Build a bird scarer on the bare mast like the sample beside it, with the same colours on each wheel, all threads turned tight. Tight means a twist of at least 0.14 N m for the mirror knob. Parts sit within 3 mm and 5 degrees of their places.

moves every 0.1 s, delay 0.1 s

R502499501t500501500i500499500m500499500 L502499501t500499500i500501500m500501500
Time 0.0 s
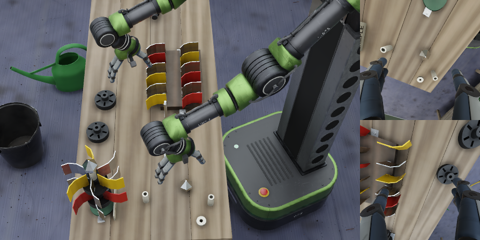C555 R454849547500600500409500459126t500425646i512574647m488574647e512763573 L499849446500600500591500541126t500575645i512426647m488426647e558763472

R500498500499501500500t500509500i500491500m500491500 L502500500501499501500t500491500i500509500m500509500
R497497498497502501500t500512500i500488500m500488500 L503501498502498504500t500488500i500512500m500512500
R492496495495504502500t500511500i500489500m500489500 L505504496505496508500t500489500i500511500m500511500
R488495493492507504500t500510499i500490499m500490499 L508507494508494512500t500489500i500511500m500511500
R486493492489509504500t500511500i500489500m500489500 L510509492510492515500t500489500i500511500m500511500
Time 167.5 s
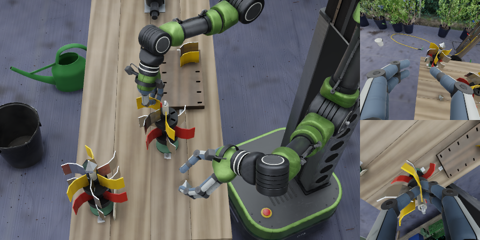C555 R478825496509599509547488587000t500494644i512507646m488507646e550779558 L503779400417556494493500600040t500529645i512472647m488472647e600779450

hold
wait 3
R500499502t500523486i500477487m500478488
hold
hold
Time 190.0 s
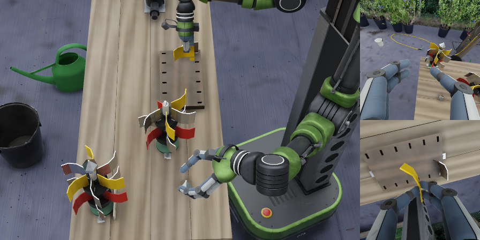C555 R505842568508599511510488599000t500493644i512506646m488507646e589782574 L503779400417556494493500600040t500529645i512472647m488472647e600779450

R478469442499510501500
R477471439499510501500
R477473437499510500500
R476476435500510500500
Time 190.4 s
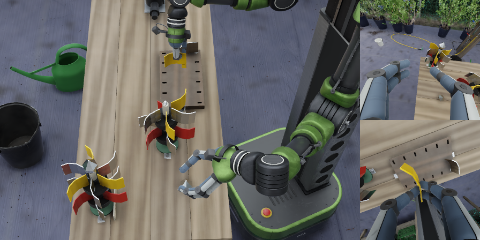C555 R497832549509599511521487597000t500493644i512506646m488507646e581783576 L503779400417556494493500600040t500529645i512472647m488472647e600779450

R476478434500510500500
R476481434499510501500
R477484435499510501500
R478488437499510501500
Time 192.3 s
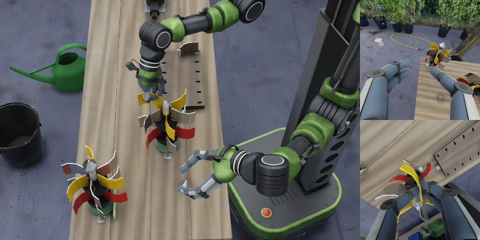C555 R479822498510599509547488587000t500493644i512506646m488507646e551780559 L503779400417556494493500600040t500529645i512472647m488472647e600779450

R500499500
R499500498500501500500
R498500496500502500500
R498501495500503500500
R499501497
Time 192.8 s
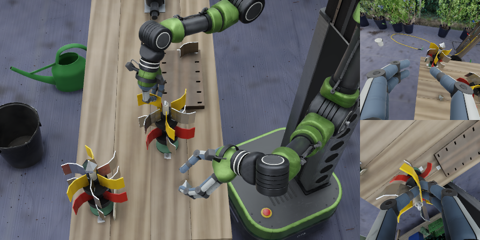C555 R478822497510599509548487587000t500493644i512506646m488507646e550779558 L503779400417556494493500600040t500529645i512472647m488472647e600779450

R500502499
R501504500
R501505501
R501506501
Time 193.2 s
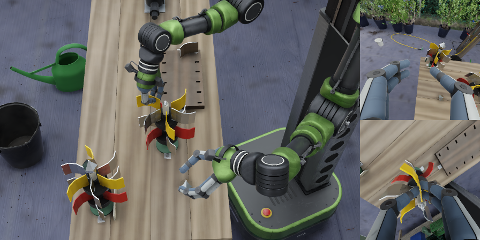C555 R478823496510599509550487586000t500493644i512506646m488507646e550779558 L503779400417556494493500600040t500529645i512472647m488472647e600779450

R501506501
hold
hold
hold
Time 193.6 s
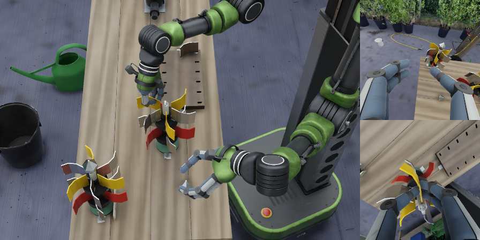C555 R478825496510599509550487586000t500493644i512506646m488507646e550779558 L503779400417556494493500600040t500529645i512472647m488472647e600779450

hold
R501504501
R501508501500499500500
R500510499500492500500
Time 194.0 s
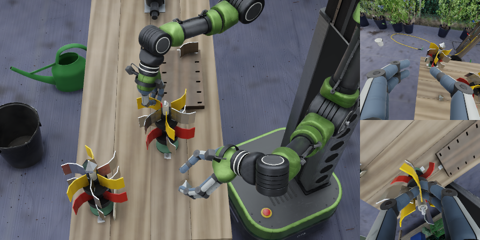C555 R478826496510599509550487586000t500493644i512506646m488507646e550779558 L503779400417556494493500600040t500529645i512472647m488472647e600779450

R498507496500482500500
R498504492499471500500
R498501488499463500500
R499500486499457500500
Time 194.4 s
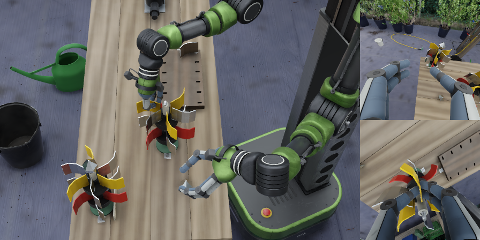C555 R478828495509599510536487593000t500493644i512506646m488507646e548779557 L503779400417556494493500600040t500529645i512472647m488472647e600779450

R501500485500453500500
R503499485500452500500
R505499485499454500500
R506499488499460499500
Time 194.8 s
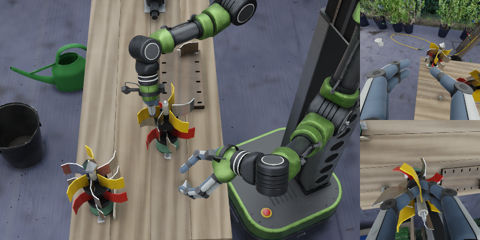C555 R477829490503599513487487598000t500493644i512506646m488507646e543776552 L503779400417556494493500600040t500529645i512472647m488472647e600779450

R506499491499468499500
R505499495500479499500
R503500498
hold
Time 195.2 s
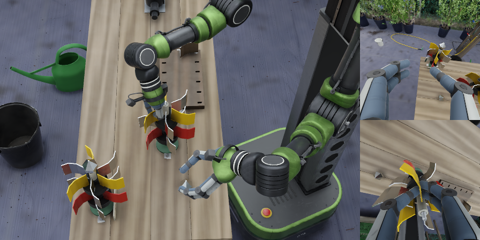C555 R479829486498599513450488586000t500493644i512506646m488507646e539773548 L503779400417556494493500600040t500529645i512472647m488472647e600779450

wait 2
Rt500518490i500483491m500484492
Rt500506497i500494497m500494497
R501497502t500499500i500501500m500501500
R501493502t500498500i500502500m500502500
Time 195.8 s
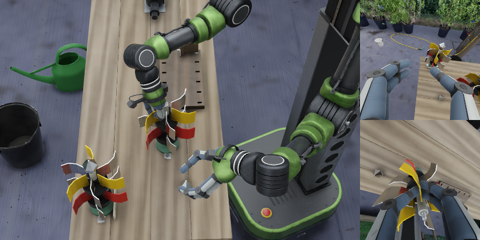C555 R479829486498599513447488584000t500492645i512506646m488507646e539773547 L503779400417556494493500600040t500529645i512472647m488472647e600779450

R500486502t500497500i500503500m500503500
R500479503t500497500i500504500m500504500
R499471510500502501500t500489500i500512500m500511500
R499466518500505500500m500509500
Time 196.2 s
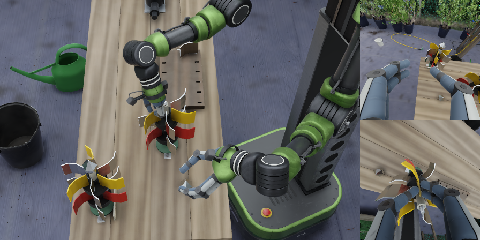C555 R479824486498599513447488584005t500488645i512510647m488511646e539773547 L503779400417556494493500600040t500529645i512472647m488472647e600779450

R500467531500508500500i500508500
R502472541500510499500m500503501
R506482550500511499500
R509492555500511499500
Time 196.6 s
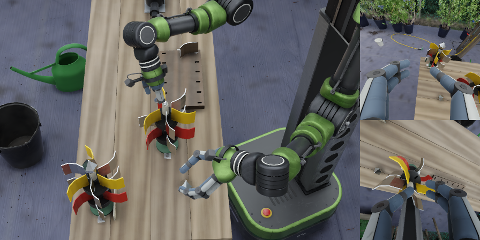C555 R479814496499599513454488588023t500479645i512520647m488519646e540775552 L503779400417556494493500600040t500529645i512472647m488472647e600779450

R512503558500510500500t500500501
R515511558500510500500
R517517558501509500500
R518521558501508499500
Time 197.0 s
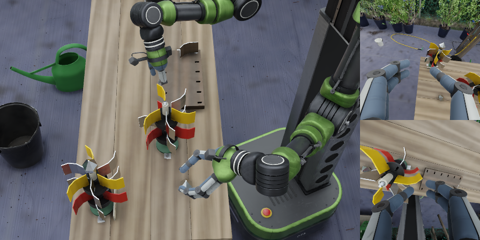C555 R482815514501599512465489593024t500479646i512520647m488520647e549779561 L503779400417556494493500600040t500529645i512472647m488472647e600779450

R518524557501508499500
R519526556500507499500
R519527555500507500500
R520528555500506500500
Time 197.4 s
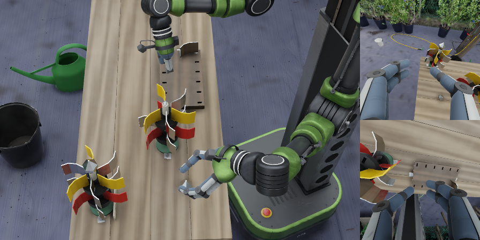C555 R488823532503599512473489596024t500479646i512520647m488520647e560783570 L503779400417556494493500600040t500529645i512472647m488472647e600779450

R520529555501506500500
R520530555501506500500
R520530555501506500500
R520530555501506500500
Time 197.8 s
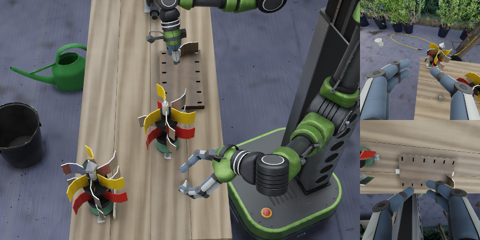C555 R494833550504599512480489597024t500479646i512520647m488520647e572784575 L503779400417556494493500600040t500529645i512472647m488472647e600779450

R520530554500505500500
R520531554500505500500
R521531555500505500500
R521531556501505500500
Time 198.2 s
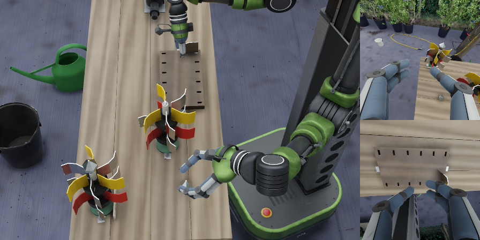C555 R500841566505599512485489598024t500479646i512520647m488520647e581783575 L503779400417556494493500600040t500529645i512472647m488472647e600779450

R521530556501505499500
R520529555501505500500
R518526549501504500500
R515522541501503500500
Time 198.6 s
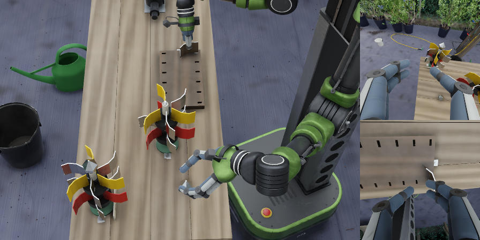C555 R507853586506599511492489599024t500479646i512520647m488520647e584783572 L503779400417556494493500600040t500529645i512472647m488472647e600779450

R511516530501502500500
R507510521501502500500
R505505512
hold
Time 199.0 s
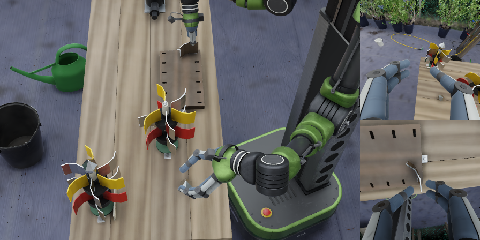C555 R511858595506599511494489599024t500479646i512520647m488520647e583783570 L503779400417556494493500600040t500529645i512472647m488472647e600779450

hold
hold
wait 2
R500504499t500505500i500496500m500495500
R500508499t500506500i500495500m500494500
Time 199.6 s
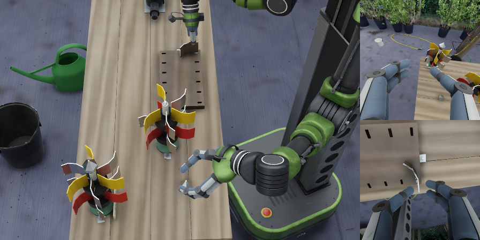C555 R511858596506599512495488599024t500479646i512520647m488520647e583783570 L503779400417556494493500600040t500529645i512472647m488472647e600779450

R500515499500501499500t500506500i500495500m500494500
R500519499t500506500i500495500m500494500
R501519499t500506500i500495500m500494500
R501515500t500506500i500495500m500494500
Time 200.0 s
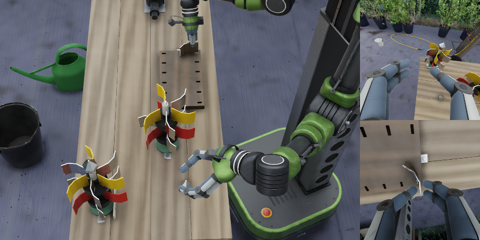C555 R511863596507599512495488599010t500487646i512514647m488513647e581783571 L503779400417556494493500600040t500529645i512472647m488472647e600779450

R501509500t500506500i500495500m500494500
Rt500505500i500495500m500494500
Rt500501500i500495500m500498500
Rt500503499i500499500m500497499
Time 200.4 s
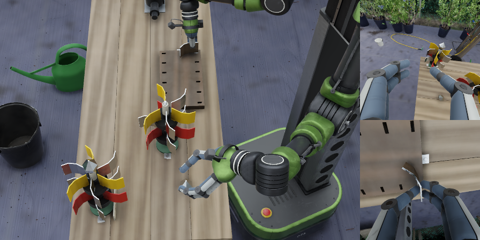C555 R511866596507599512496488599000t500492646i512509647m488508648e581783571 L503779400417556494493500600040t500529645i512472647m488472647e600779450

Rt500513494i500492496m500489495
Rt500523487i500484491m500482490
R501499500t500528482i500478488m500476487
R501495501
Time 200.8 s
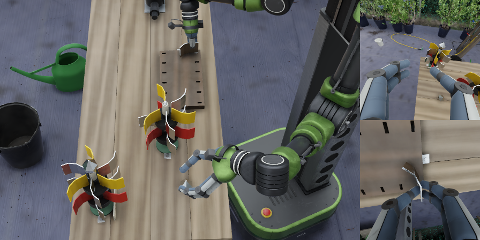C555 R511866595507599512495488599000t500494646i512508647m488507647e581783571 L503779400417556494493500600040t500529645i512472647m488472647e600779450

R501490500
R501483500
R499476498500501501500t500525484m500476487
R495468494500503501500
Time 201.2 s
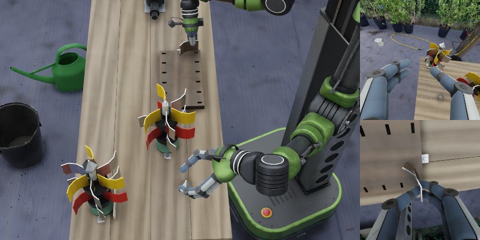C555 R511863595507599512495488599000t500494645i512508646m488507647e581783571 L503779400417556494493500600040t500529645i512472647m488472647e600779450

R489464486500504500500
R482461477500506500500
R475462470500507500500
R469464465500507501500
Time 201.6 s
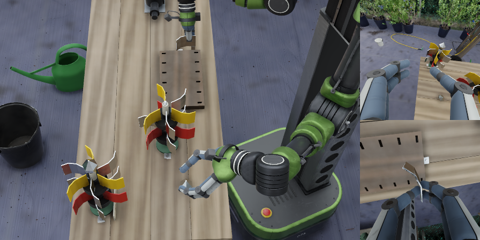C555 R507851590507599512500488599000t500494645i512508646m488507647e583783571 L503779400417556494493500600040t500529645i512472647m488472647e600779450

R466468462500507501500
R464471460500507501500
R464474458500507501500
R463475456499507502500
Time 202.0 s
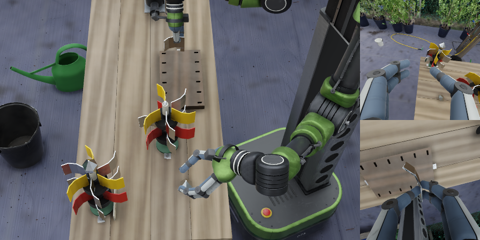C555 R495841578508599512508487599000t500494645i512508646m488507647e579784574 L503779400417556494493500600040t500529645i512472647m488472647e600779450

R463477454499506502500
R464478452499506502500
R465479451500506501500
R466481449500507501500
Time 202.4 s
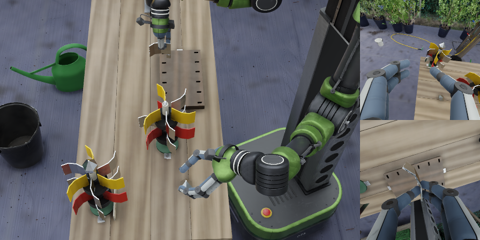C555 R483834563507599512516487598000t500494645i512508646m488507647e570784575 L503779400417556494493500600040t500529645i512472647m488472647e600779450

R469482447500507501500
R472483446499507501500
R476485445499507501500
R480486444499507501500
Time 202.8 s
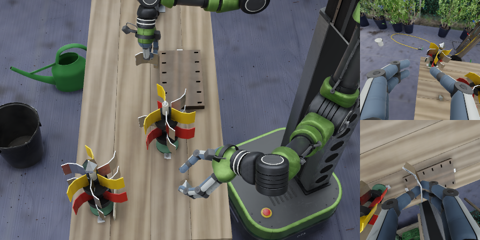C555 R473828546507599512523487596000t500494645i512508646m488507647e558783572 L503779400417556494493500600040t500529645i512472647m488472647e600779450

R486488444500507501500
R491489443500507501500
R498490443500507501500
R505492443499507500500
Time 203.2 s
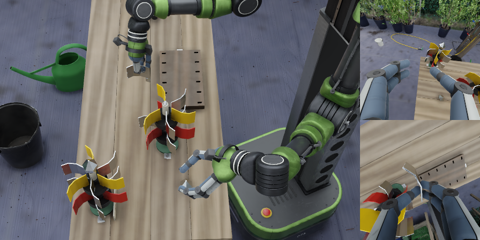C555 R468824527508599512531487594000t500494645i512508646m488507647e550780567 L503779400417556494493500600040t500529645i512472647m488472647e600779450

R513493444499508500500
R520495446499508500500
R524496451499507500500
R525498459499506500500
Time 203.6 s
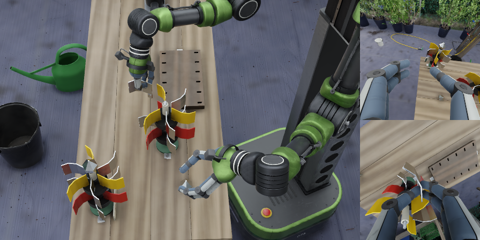C555 R471822509509599511539487591000t500494645i512508646m488507647e548779561 L503779400417556494493500600040t500529645i512472647m488472647e600779450

R521499470
R516499481499503500500
R510499489
hold
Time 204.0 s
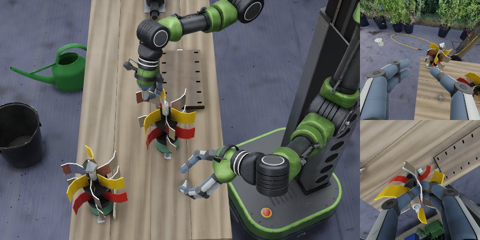C555 R478822498509599510543487589000t500494645i512508646m488507647e550779558 L503779400417556494493500600040t500529645i512472647m488472647e600779450

hold
hold
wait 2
R500500500500500499500t500524485i500478488
R499500498499499498500
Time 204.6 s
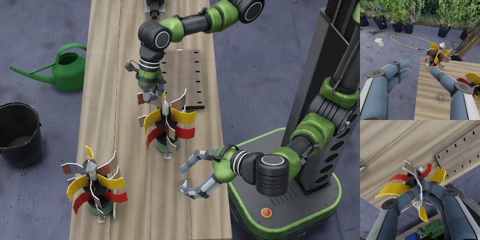C555 R479822498510599509544487589000t500494645i512508646m488507647e550779558 L503779400417556494493500600040t500529645i512472647m488472647e600779450

R498501496
R498501496499499498500
R499502497
R500502499
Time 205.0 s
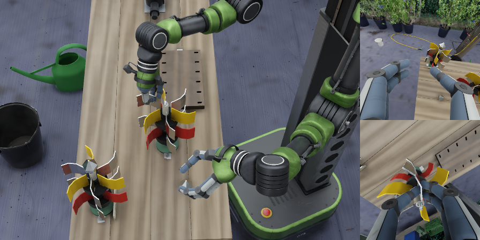C555 R478823496512599509543487590000t500494645i512508646m488507647e549779557 L503779400417556494493500600040t500529645i512472647m488472647e600779450

R500503500
R500505501
R500506501
R500506501
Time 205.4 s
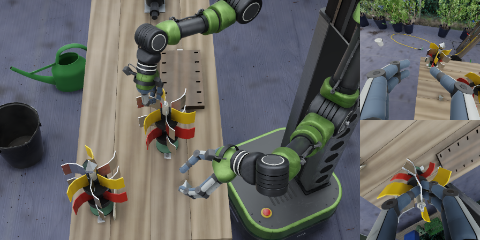C555 R478824496512599508542487590000t500494645i512508646m488507647e548779557 L503779400417556494493500600040t500529645i512472647m488472647e600779450

R501506501
R501506501
R501507501
R501507501
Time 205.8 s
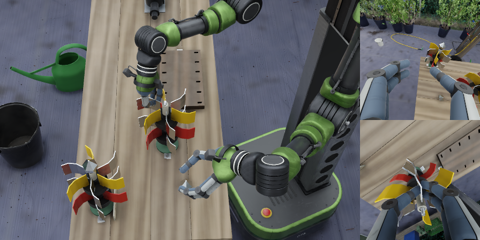C555 R478826496512599509542487590000t500494645i512508646m488507647e548779557 L503779400417556494493500600040t500529645i512472647m488472647e600779450

R501507501
R501506501
hold
hold
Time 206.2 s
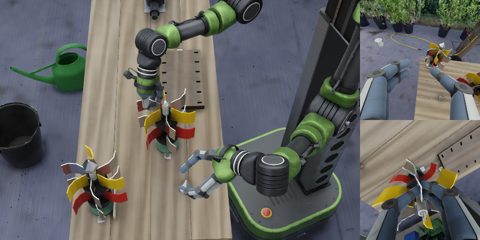C555 R478829496512599508542487590000t500494645i512508646m488507647e549779557 L503779400417556494493500600040t500529645i512472647m488472647e600779450

hold
R501501501t500513494i500488495m500487494 L501503504501498499500t500509500i500492500m500492500
Rt500499500i500499500m500499500 L501509507503495498500t500515500i500486500m500485500
R501499502t500499500i500501500m500501500 L501519513505491495500t500514500
R501495502t500498500i500503500m500503500 L501529519508486493500i500491500
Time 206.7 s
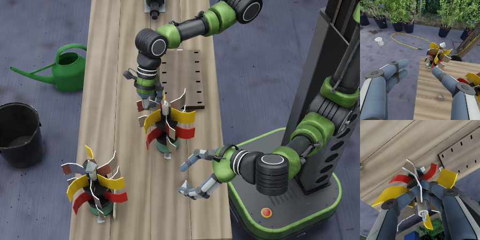C555 R477829496512599508542487590000t500493645i512508647m488508647e548779557 L503780401418557493491499600053t500536646i512466647m488466647e600779451

R501488502t500497500i500504500m500504500 L500539525510481491500
R500480503t500492499i500508499m500508499 L500547529513477489500
R498474507499501500500t500487500i500511500m500511500 L500552532514475488500
R496472512498502501500t500490500i500507500m500508499 L500553533514474487500
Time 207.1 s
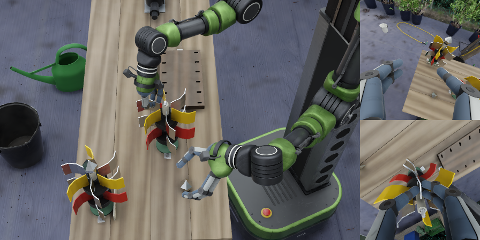C555 R478826496512599508542487590006t500489645i512513647m488512647e548779557 L503792407426566485472490595069t500544645i512457647m488457647e605782460

R493474521497504501500m500505500 L500554533514474487500
R490478531497505502500 L500554533514474487500
R486484541497506502500 L500554532515474488500
R483490548497506502500 L500554532515474488500
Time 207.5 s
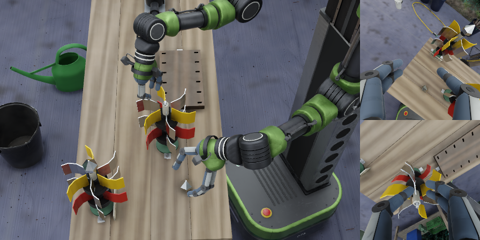C555 R475818501511599505546490588023t500479645i512520647m488520647e549779559 L503810417443579477443482580069t500544645i512457647m488457647e612783469

R480495553497506502500 L500554532515474488500
R479498556498505502500 L500554532514474487500
R479500558498504502500 L499554532514475487500
R478501559498503501500 L499555531515475488500
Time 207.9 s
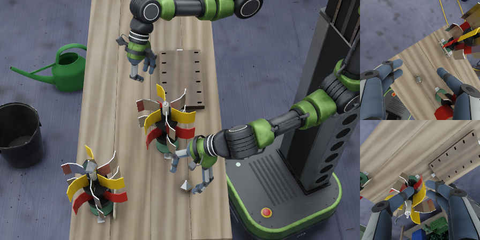C555 R470815515509600501551494586024t500479645i512520647m488520647e550780565 L503826426459588477423480560069t500544645i512457647m488457647e614784472

R478503560499503501500 L499555531515474488500
R478504560499503501500 L500554530515474488500
R478504560499503501500 L500553530514474488500
R478504560499503501500 L500551528514475488500
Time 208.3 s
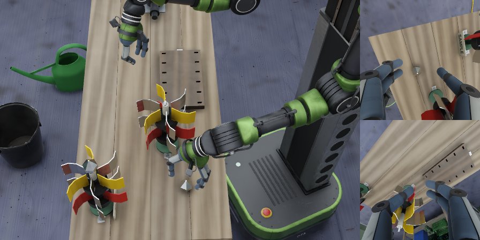C555 R463816534508600499554497584024t500479645i512520647m488520647e549780570 L503845436479596483407485532069t500544645i512457647m488457647e610783471

R478504560499503501500 L500545525512478490500
R479504557499502502500 L500536521510482492500
R482503551499502501500 L500526515507488494500
R485502543 L501517510505492496500
